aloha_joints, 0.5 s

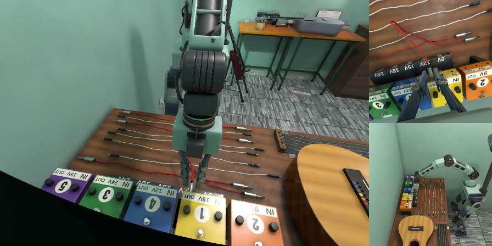R joints -8 51 -9 73 7 48 3, 681 31 133, 15 -1 -99, 7 100 0, 21. Torso joints 396. Base. Camera 908 25 545, -72 -6 -69, -9 100 1
[-0.143, 0.885, -0.149, 1.274, 0.129, 0.840, 0.047, 0.15, 0.396, 0.000, 0.000, 0.000]

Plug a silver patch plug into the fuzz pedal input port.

[-0.119, 0.834, -0.010, 1.296, 0.056, 0.868, -0.314, 0.17, 0.396, 0.000, 0.000, 0.000]
